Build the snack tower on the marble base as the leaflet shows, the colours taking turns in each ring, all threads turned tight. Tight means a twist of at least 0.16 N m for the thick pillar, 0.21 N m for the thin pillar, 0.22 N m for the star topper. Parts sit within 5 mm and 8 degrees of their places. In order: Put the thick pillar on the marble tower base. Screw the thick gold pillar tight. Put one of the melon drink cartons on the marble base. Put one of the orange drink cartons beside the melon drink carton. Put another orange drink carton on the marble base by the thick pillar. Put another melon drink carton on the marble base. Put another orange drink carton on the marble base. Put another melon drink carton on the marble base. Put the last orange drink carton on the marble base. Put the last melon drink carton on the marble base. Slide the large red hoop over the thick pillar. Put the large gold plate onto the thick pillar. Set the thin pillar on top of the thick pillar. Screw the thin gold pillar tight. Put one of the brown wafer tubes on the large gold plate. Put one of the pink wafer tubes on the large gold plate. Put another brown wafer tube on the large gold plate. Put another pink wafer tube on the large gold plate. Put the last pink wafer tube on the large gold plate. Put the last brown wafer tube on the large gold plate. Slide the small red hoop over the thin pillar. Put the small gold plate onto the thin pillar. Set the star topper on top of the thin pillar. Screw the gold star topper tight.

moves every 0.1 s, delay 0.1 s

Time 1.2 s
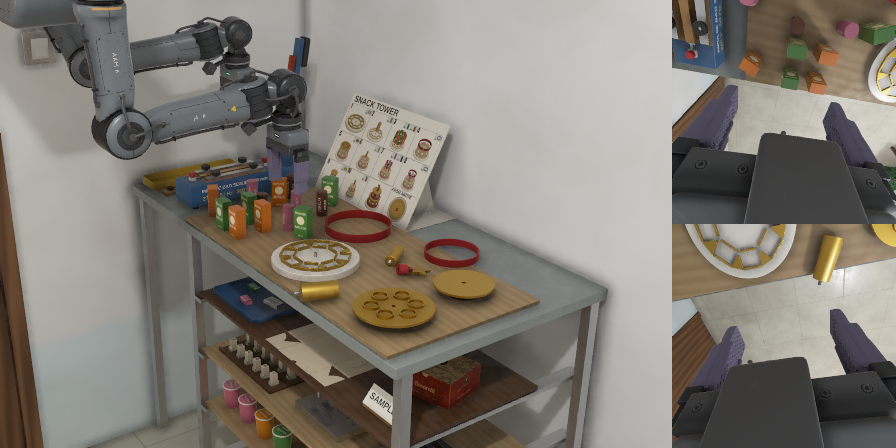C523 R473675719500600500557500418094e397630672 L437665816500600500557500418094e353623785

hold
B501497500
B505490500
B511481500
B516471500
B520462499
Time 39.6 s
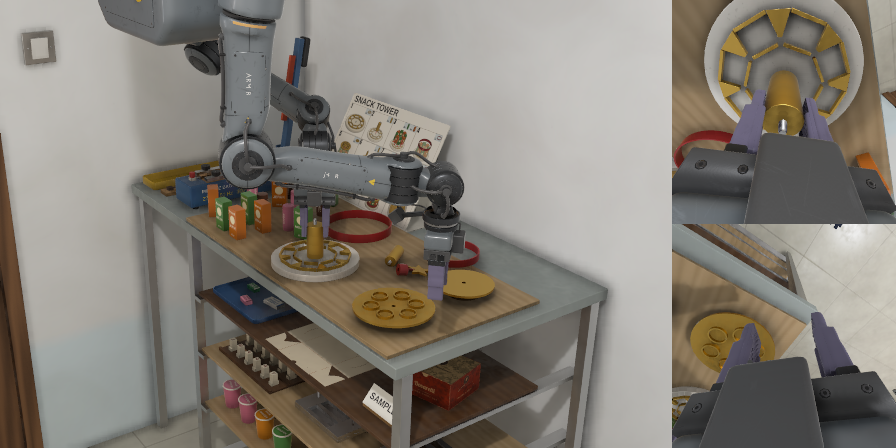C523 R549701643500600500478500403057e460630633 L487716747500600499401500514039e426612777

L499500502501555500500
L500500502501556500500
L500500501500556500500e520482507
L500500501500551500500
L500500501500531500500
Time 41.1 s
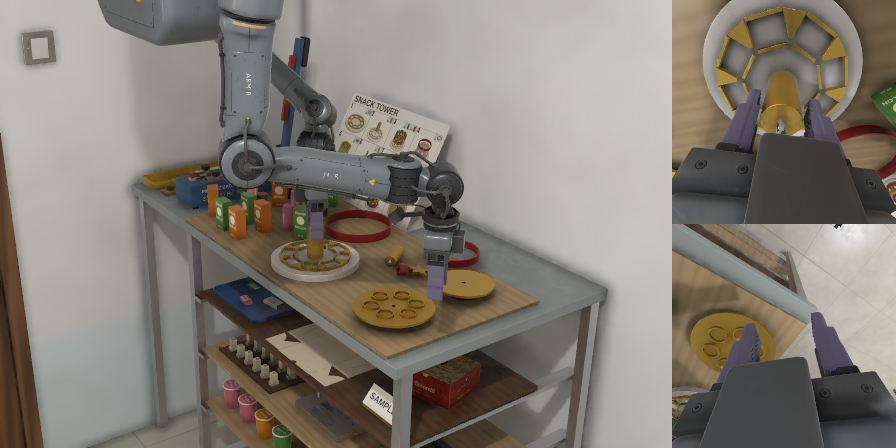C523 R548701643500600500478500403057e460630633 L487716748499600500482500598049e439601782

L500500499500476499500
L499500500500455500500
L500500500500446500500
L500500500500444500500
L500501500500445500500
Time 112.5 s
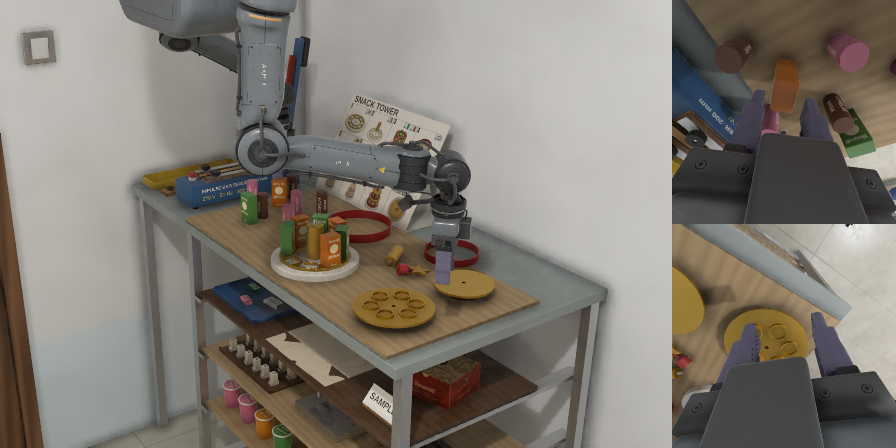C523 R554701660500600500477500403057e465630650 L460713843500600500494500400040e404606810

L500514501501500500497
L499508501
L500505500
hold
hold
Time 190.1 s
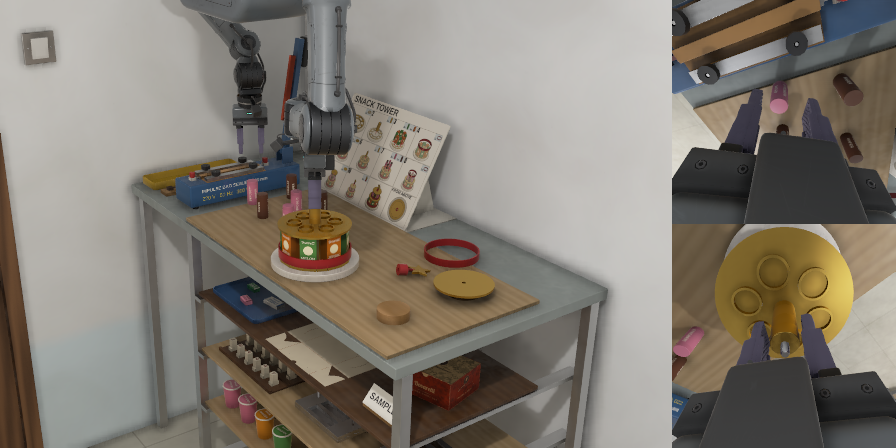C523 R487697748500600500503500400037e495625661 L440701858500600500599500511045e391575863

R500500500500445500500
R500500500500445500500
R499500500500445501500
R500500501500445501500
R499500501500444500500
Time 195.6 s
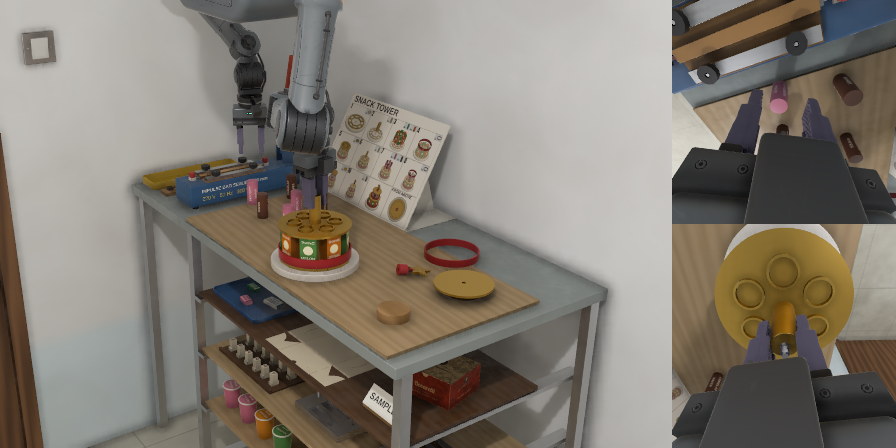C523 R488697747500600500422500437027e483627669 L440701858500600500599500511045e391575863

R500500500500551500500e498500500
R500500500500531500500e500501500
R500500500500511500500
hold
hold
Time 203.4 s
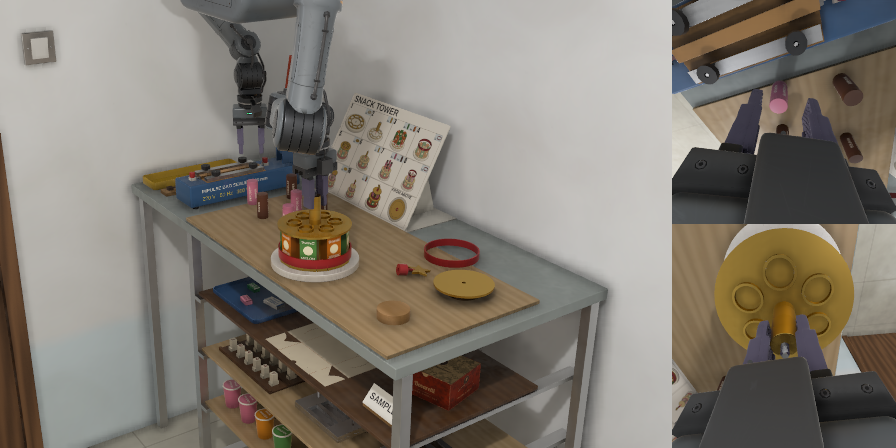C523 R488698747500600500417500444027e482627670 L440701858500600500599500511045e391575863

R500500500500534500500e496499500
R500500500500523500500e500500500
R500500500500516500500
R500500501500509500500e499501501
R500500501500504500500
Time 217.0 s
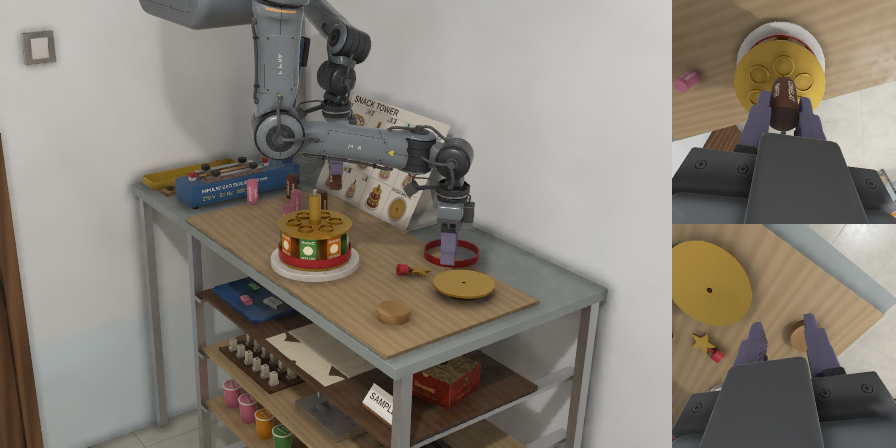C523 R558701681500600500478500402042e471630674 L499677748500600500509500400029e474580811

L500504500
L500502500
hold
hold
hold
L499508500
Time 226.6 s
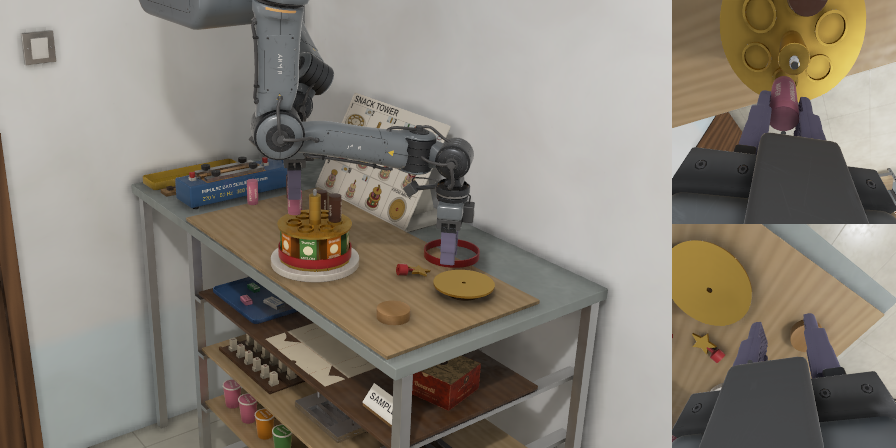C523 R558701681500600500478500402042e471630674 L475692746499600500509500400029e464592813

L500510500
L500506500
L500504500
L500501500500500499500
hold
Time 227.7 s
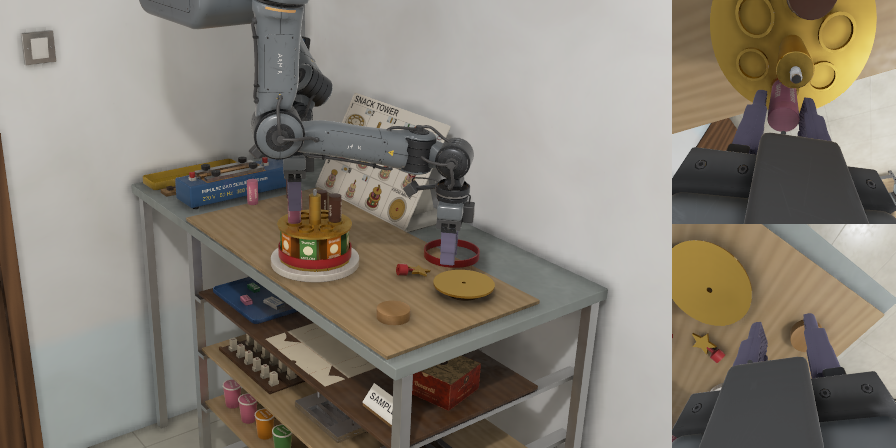C523 R558701682500600500478500402042e471630674 L475698746500600500509500400037e461596813

hold
L500498500
L500490500
L500481501
L500471503
L501466507500500500505
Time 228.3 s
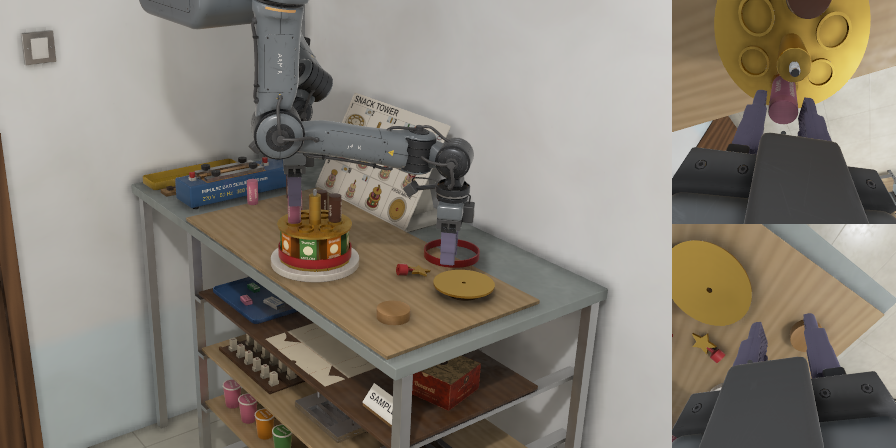C523 R558701681500600500478500402042e471630674 L475694746500600500509500400037e462595814

L504475518e501483517
L505491529e494484523
L507506542
L509516551
L510520555
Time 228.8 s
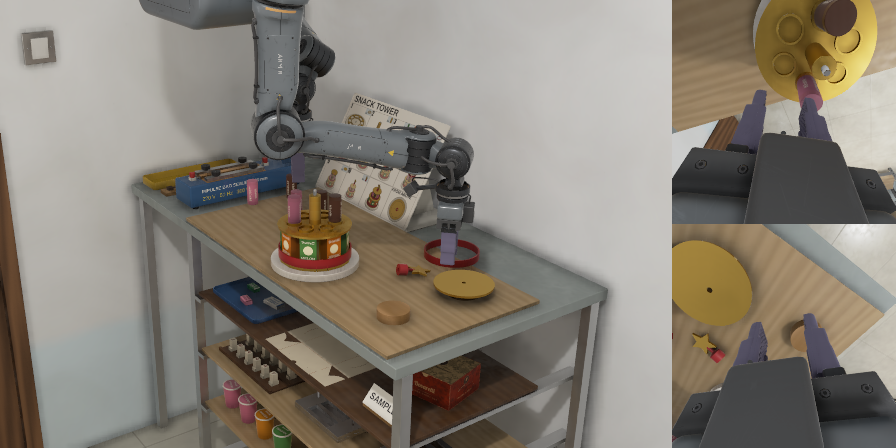C523 R558701681500600500478500402042e471630674 L478685759500600500509500400042e459587825

L511521556
L511520555e481490520
L510520555e485491515
L511520555e486494512
L510520555e489497508
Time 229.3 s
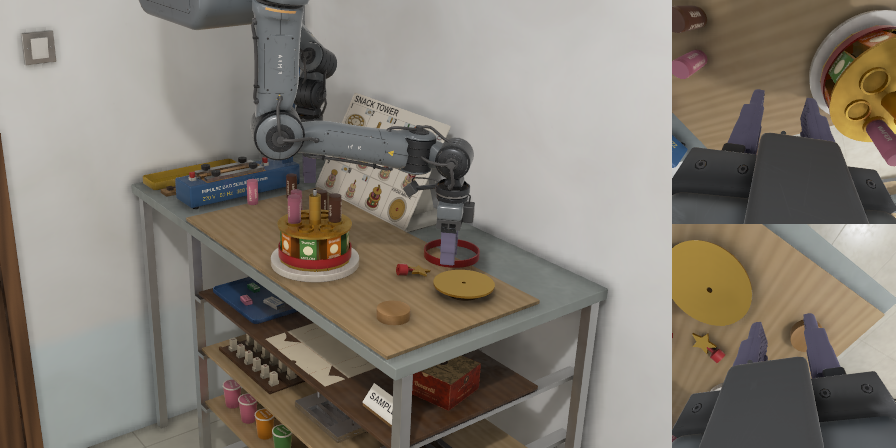C523 R558701682500600500478500402042e471630674 L484696790500600500509500400042e447582838

L510520554
L510519552
L507515542
L506511532
L504508522
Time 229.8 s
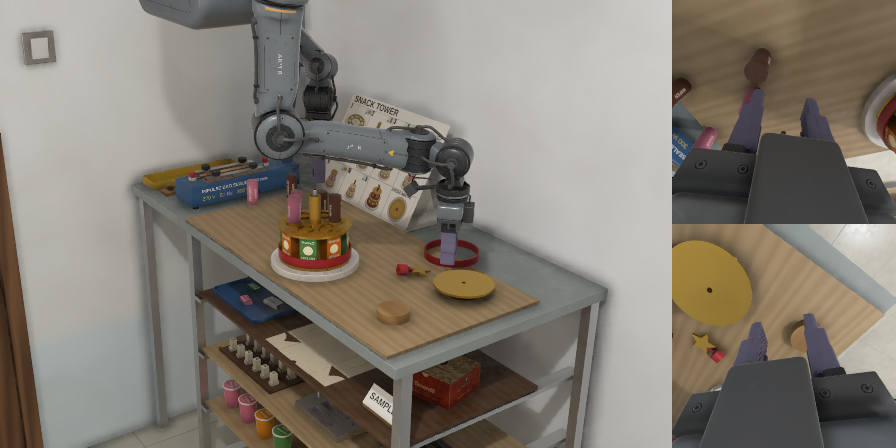C523 R558701682500600500478500402042e471630674 L489706818500600500509500400042e442582840

L503505514
L501503507
L501502503
hold
hold
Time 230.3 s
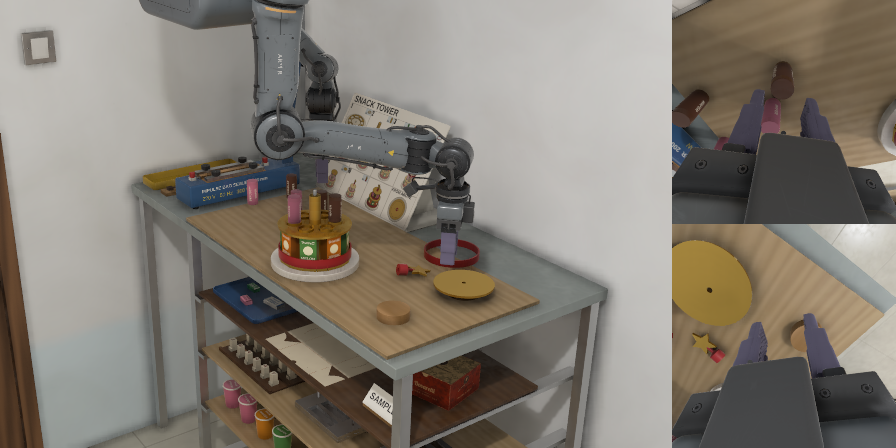C523 R558701682500600500478500402042e471630674 L490709826500600500509500400042e443583839

hold
L499509501500501500500
L498518501
L499525500e509515486
L500528500
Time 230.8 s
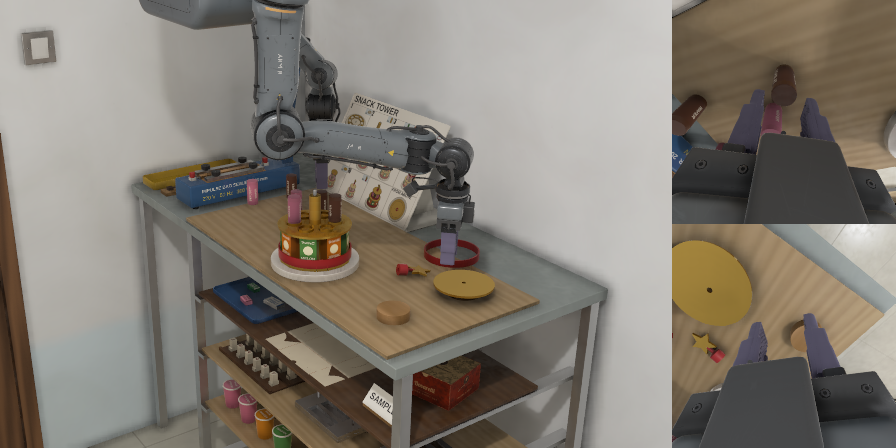C523 R558701681500600500478500402042e471630674 L490715826500600500508500400042e443586837

L501522500501500500500
L499515500501500500497
L500508500
L500504500
L501501500500500500497
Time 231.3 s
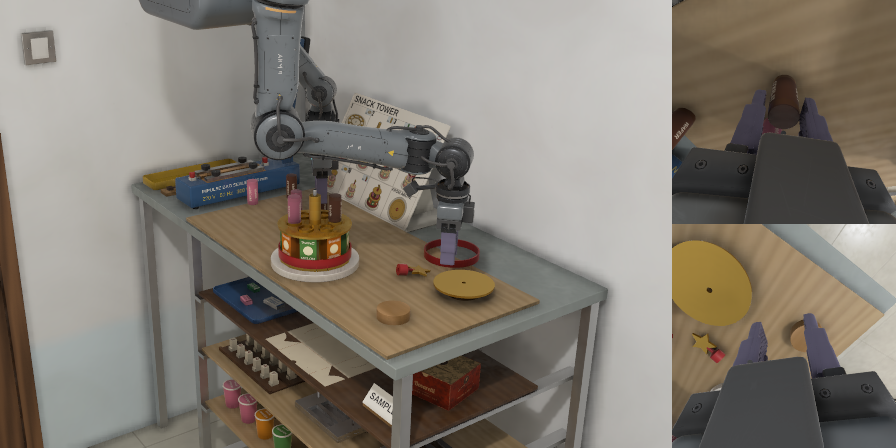C523 R558701681500600500478500402042e471630674 L490724826500600500508500400039e447593830

hold
hold
L500500500500500500497
hold
L500500500500500500497
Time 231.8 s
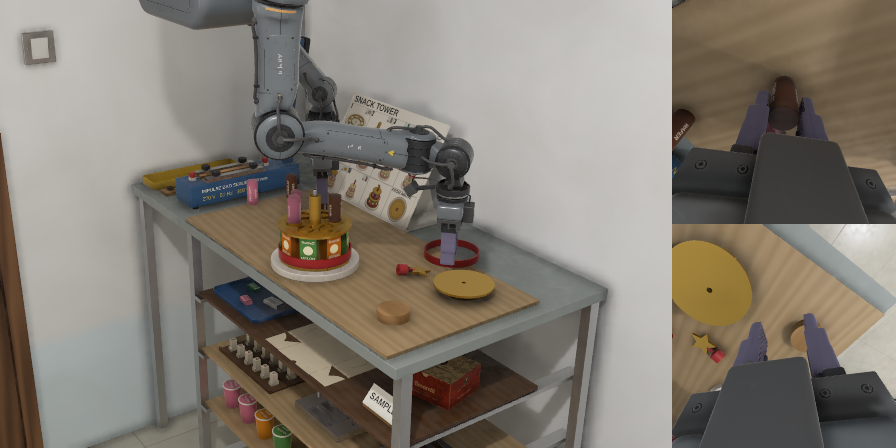C523 R558701682500600500478500402042e471630674 L490724826500600500508500400033e447593830

hold
L499500500500500500497
hold
L500500500
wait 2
L499492496500501500500
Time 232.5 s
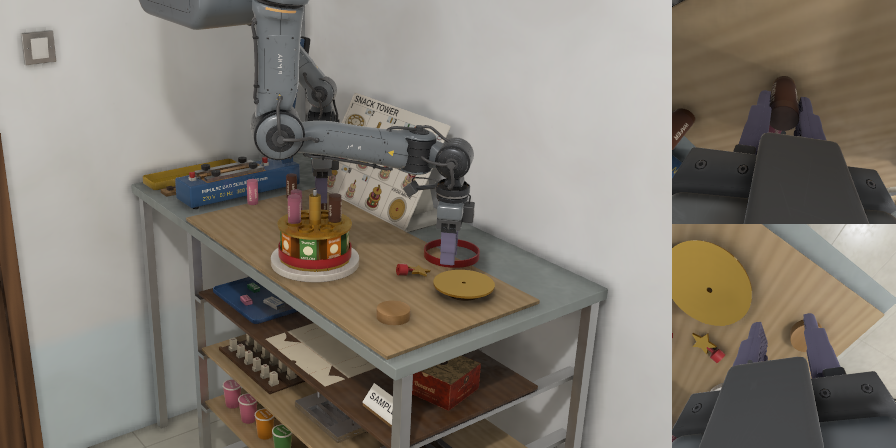C523 R558701682500600500478500402042e471630674 L490724826500600500508500400029e447593830

L498483488500502500500
L497475474500505500500
L494472458500509500500e500482512
L492469450500511500500e504483509
L492468449500511500500e506487505
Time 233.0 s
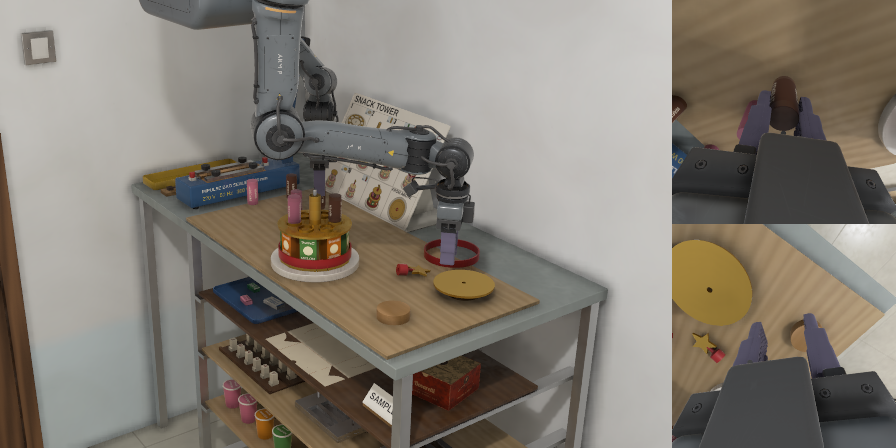C523 R558701682500600500478500402042e471630674 L489716817500600500502500400029e445587836

L492469449500511501500e510490500
L493469448499511501500e514492495
L493468447499511500500e517493492
L492469448500511500500
L492470449500511501500
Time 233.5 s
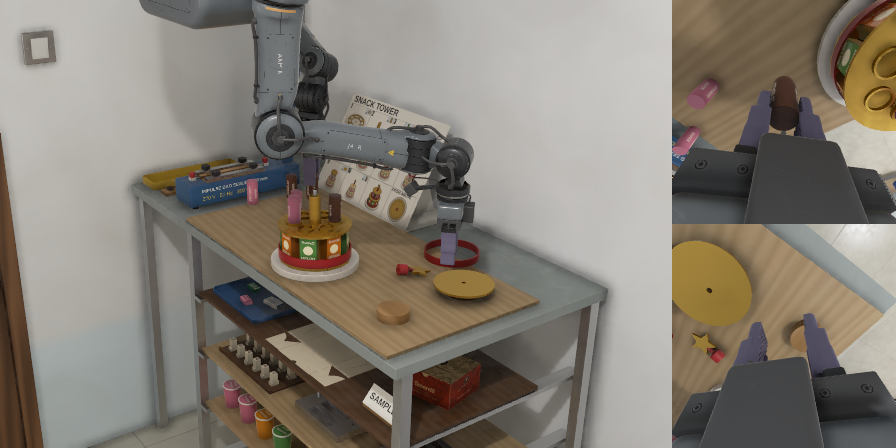C523 R558701681500600500478500402042e471630674 L484696786500600500479500402029e451581835

L493470451500510501500
L494475458500509500500
L495481468500507500500e520497482
L496487478500505500500e515496487
L498492487
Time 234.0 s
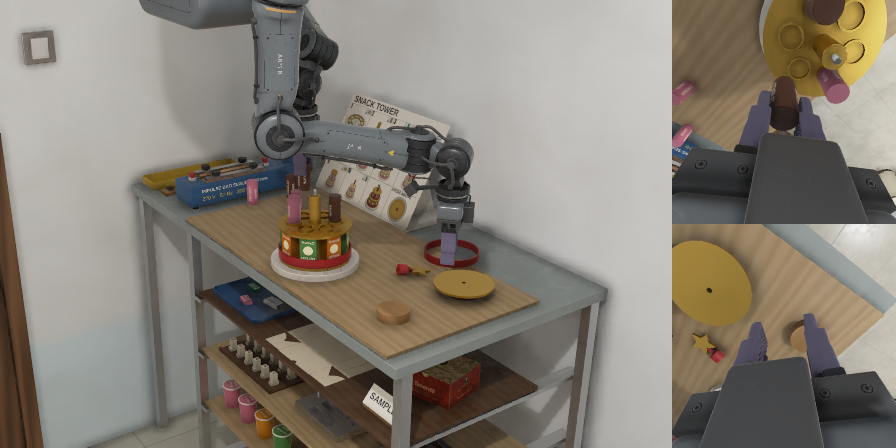C523 R558701681500600500478500402042e471630674 L480681762500600500461501408029e463580826

L498496493500501501500
L500498496
L500499498
hold
hold
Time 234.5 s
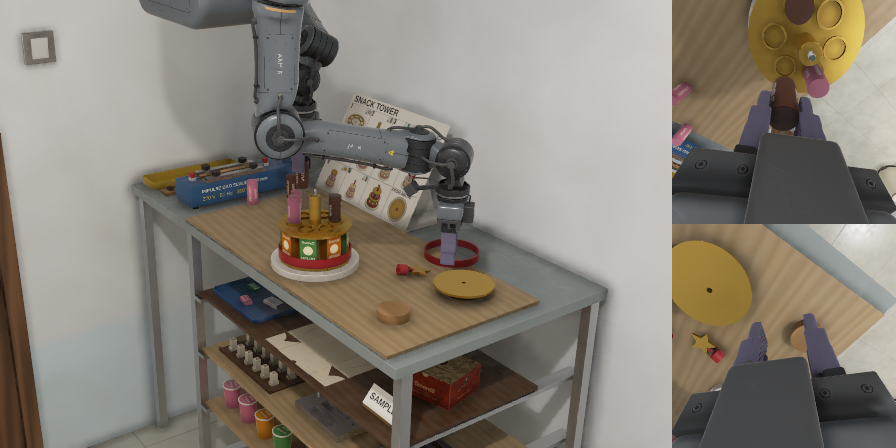C523 R558701681500600500478500402042e471630674 L479679757500600500459500409029e466579823

hold
L501509500
L501518500
L501526500499501500500
L501530500
L500527500500500499500
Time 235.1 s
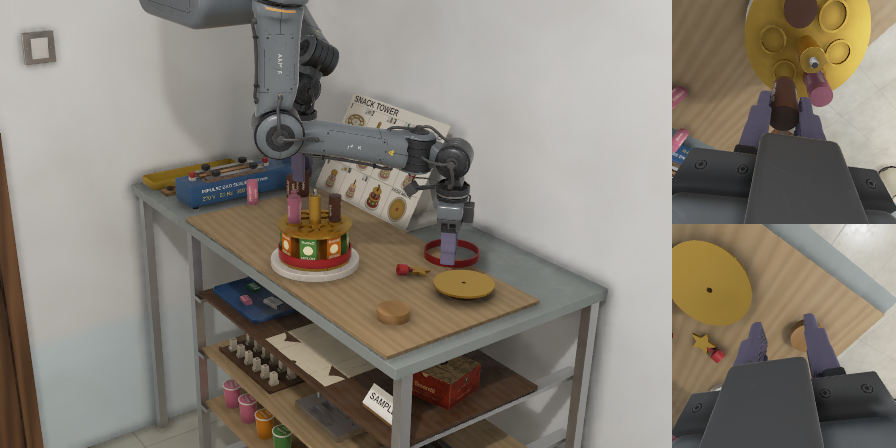C523 R558701682500600500478500402042e471630674 L480684757500600500459500409029e465583822

L499521500e498509495
L500515500
L500510500
L500506500
L500504500
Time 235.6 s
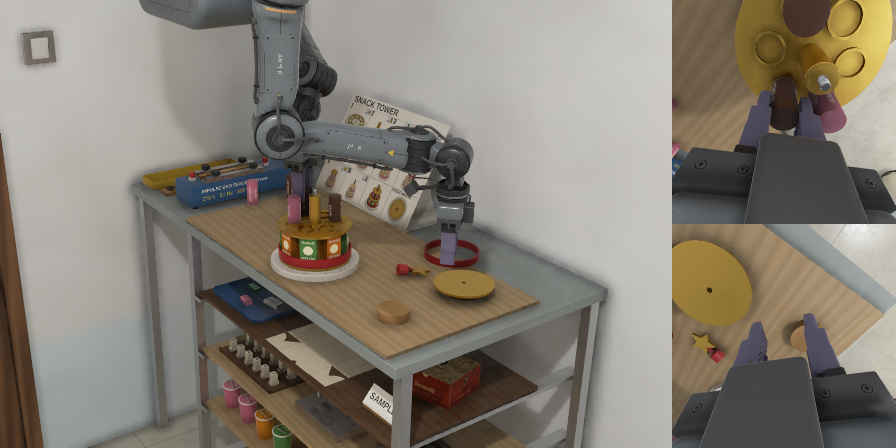C523 R558701682500600500478500402042e471630674 L480697757500600500458500409029e463588819

hold
hold
L500501500500500500508
hold
hold
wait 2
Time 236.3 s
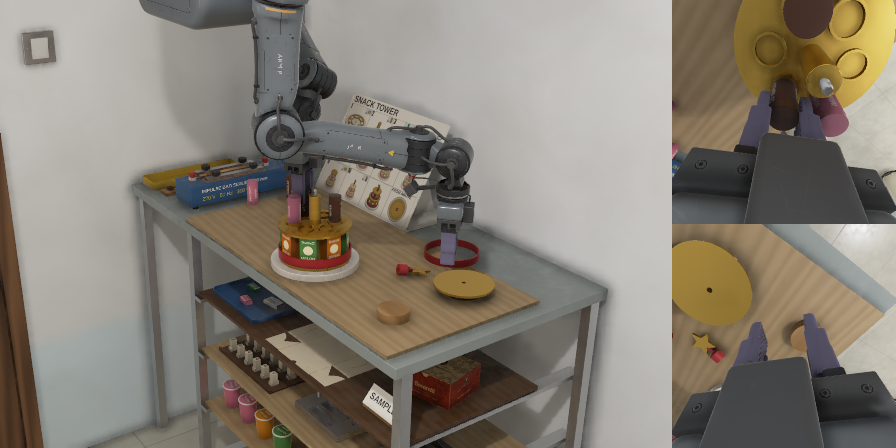C523 R558701682500600500478500402042e471630674 L480698757500600500458500409030e463589819

hold
L500498500
L500489500
L500479501
L500470504
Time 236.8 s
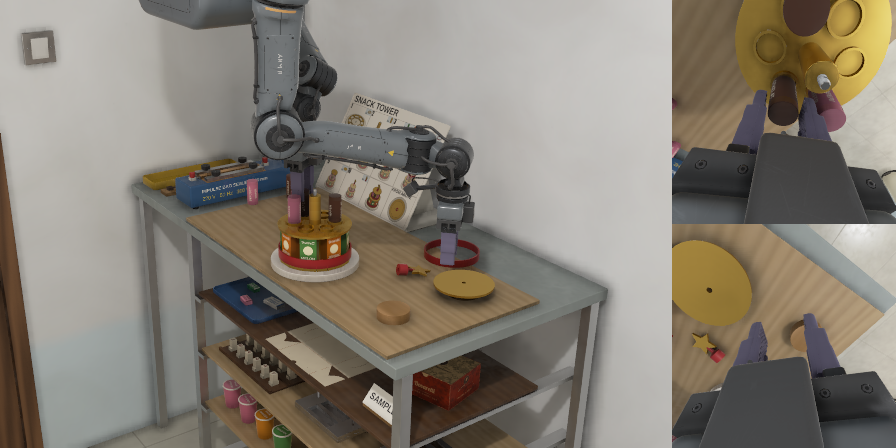C523 R558701681500600500478500402042e471630674 L480695757500600500458500409037e463588820

L499466509500499500505e502479514
L498478520500497501500
L497494533500495501500
L495509546500493500500
L494519555500492500500e466494531
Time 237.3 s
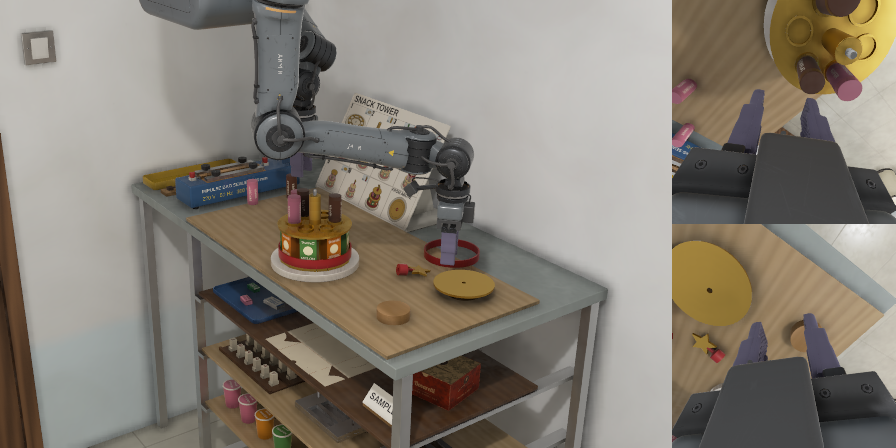C523 R558701681500600500478500402042e471630674 L479684769500600500464500407042e460580829

L494522558500492500500e466494527
L495522558500492500500e467495523
L494522558500492500500e469496519
L494522557500492500500e472497515
L494521556500492500500e476499511
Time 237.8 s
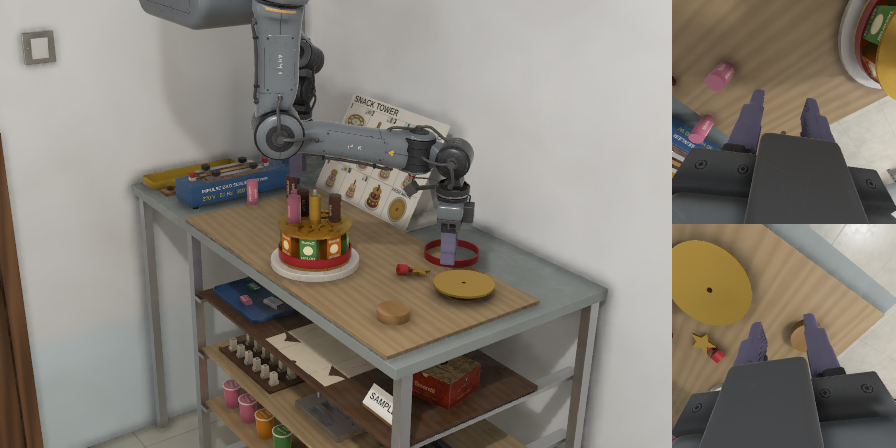C523 R558701682500600500478500402042e471630674 L476697801500600500479500402042e442577843

L495520553500493499500e480500508
L496518544500494499500
L497515533500495500500
L498512520
L499509509
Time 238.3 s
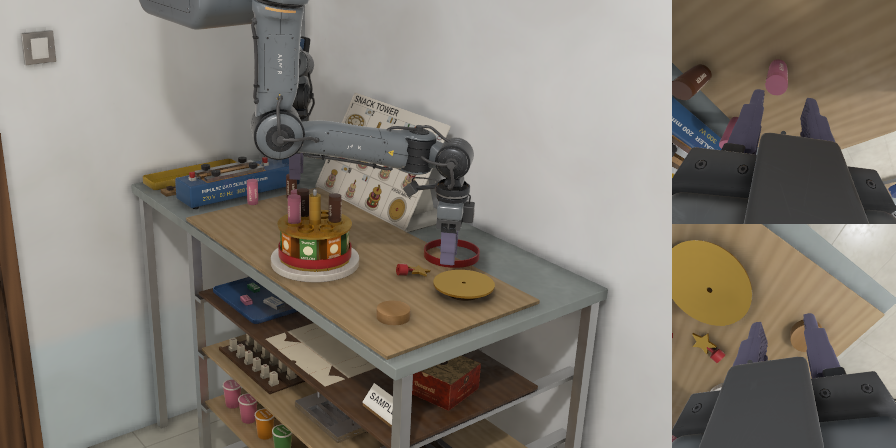C523 R558701682500600500478500402042e471630674 L473707825500600499490499400042e432578847

L500507503
L500505500
L500502500500499500500
L500500500
hold
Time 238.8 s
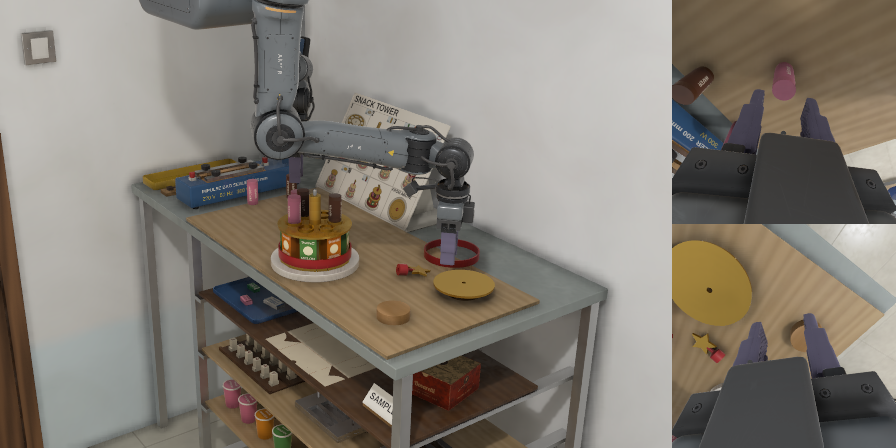C523 R558701681500600500478500402042e471630674 L473709826500600500491500400042e432580846

hold
L500509499501500500500
L499518499
L499525499e500521489
L500528500
L499523500
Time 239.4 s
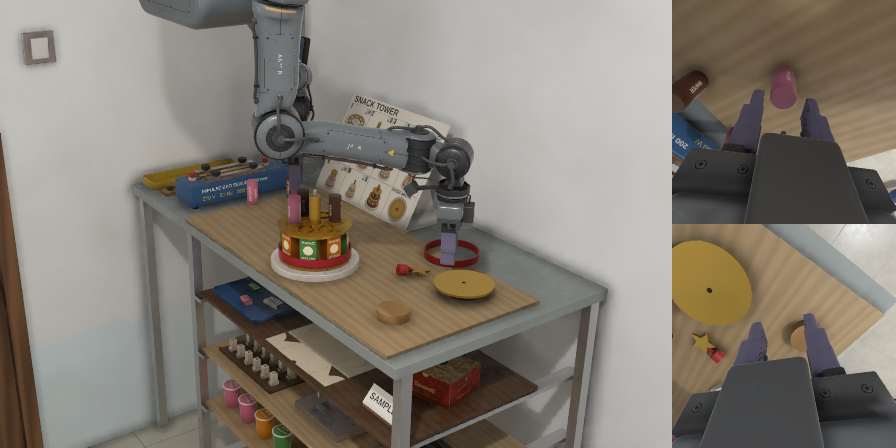C523 R558701681500600500478500402042e471630674 L473716826500600500491500400042e433585843

L501514500500500499497
L500508501
L500504500
hold
L501500500500500500497
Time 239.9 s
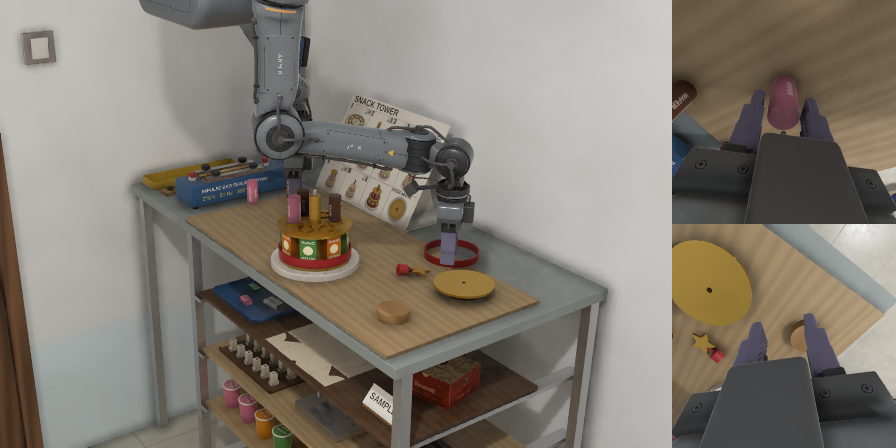C523 R558701682500600500478500402042e471630674 L473724826500600500491500400041e434591839

L500500500
L500500500500500500497
hold
L500500500500500500497
hold
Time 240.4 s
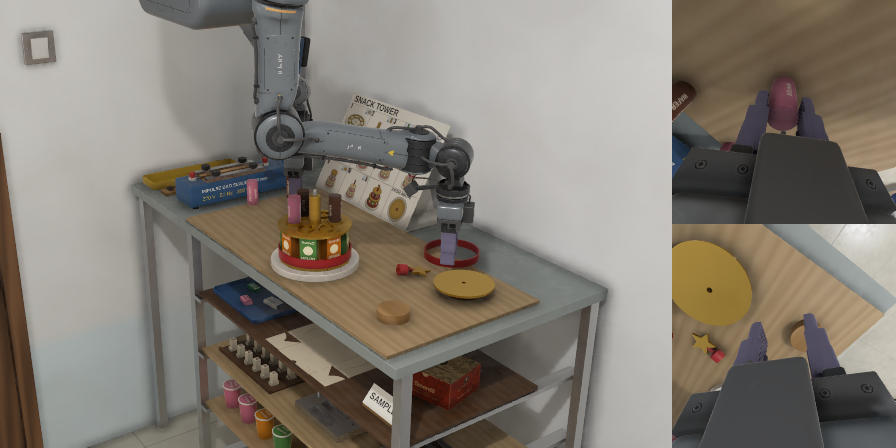C523 R558701682500600500478500402042e471630674 L473724826500600500491500400033e434591839

L500500500500500500497
hold
hold
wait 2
L500491500
L500480500
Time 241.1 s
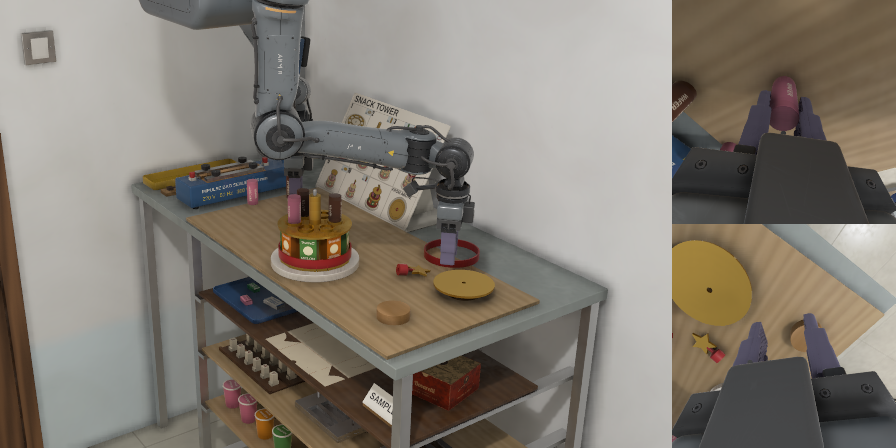C523 R558701682500600500478500402042e471630674 L473724826500600500491500400029e434591839

L500464500
L500451500e489467522
L500444501e488462522
L500443499
L501444492500501501500
